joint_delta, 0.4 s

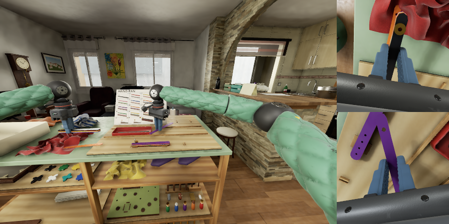R joints 102 13 -85 89 101 -97 -71, 745 155 90, 0 -1 -100, 52 85 0, 16. L joints 136 81 -117 107 101 -105 -52, 618 602 108, 0 0 -100, 98 21 0, 16. Torso joints 466. Camera 154 19 371, 95 13 -29, 13 -99 0

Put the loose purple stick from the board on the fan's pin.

R526463484548532532955494 L500500500500500501500495
